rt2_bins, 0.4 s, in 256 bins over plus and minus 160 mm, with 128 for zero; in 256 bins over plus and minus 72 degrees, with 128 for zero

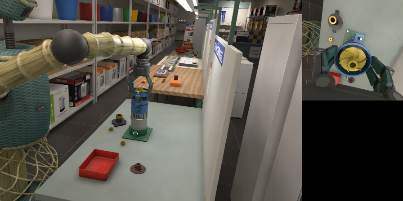R 616 276 998, 0 0 -100, 99 14 0, 89. Base. Camera 1057 -873 1359, -30 90 -32, 94 33 7

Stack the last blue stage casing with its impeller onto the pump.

0 128 128 117 128 128 128 83 128 128 128
